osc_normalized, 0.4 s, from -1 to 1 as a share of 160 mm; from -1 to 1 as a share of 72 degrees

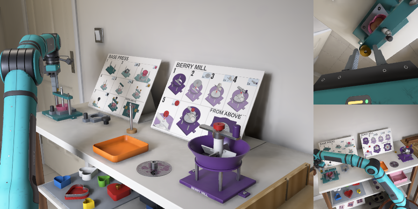R 500 750 120, 0 0 -100, -52 -85 0, 39. Camera -79 -794 444, 60 76 -26, 78 -62 -2

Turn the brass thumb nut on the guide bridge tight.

[0.002, 0.003, -0.004, -0.004, 0.004, 0.128, 0.29]
